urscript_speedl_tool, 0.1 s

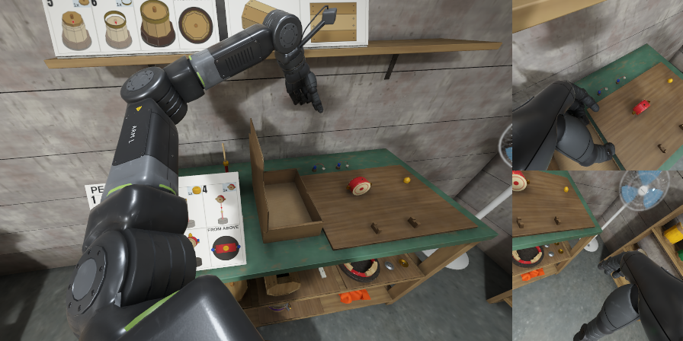R 441 326 46, 0 100 0, 74 0 67, 96, tips 15 -12 123, 21 106 124, 4 106 125, -13 107 122, -28 104 102. L 177 195 535, 49 82 -30, -14 -27 -95, 35, tips 15 -12 124, 15 -82 126, 6 -44 74, -9 -40 66, -21 -39 60. Base. Head 48 38. Camera 603, -1 63 78, 100 2 0

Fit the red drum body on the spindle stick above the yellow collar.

speedl(in_tool([0.000, 0.000, 0.000, 0.00, 0.00, 0.00]), a=5) # right
rq_move(0) # right
set_thumb([0.000, 0.000, 0.000]) # right
set_index([0.000, 0.000, 0.000]) # right
set_middle([0.000, 0.000, 0.000]) # right
set_ring([0.000, 0.000, 0.000]) # right
set_little([0.000, 0.000, 0.000]) # right
speedl(in_tool([0.000, 0.000, 0.000, 0.00, 0.00, 0.00]), a=5) # left
rq_move(160) # left
set_thumb([0.000, 0.000, 0.000]) # left
set_index([0.000, 0.000, 0.000]) # left
set_middle([0.000, 0.000, 0.000]) # left
set_ring([0.000, 0.000, 0.000]) # left
set_little([0.000, 0.000, 0.000]) # left
set_base([0.232, -0.164, -0.10])
set_head([0.00, 0.00])
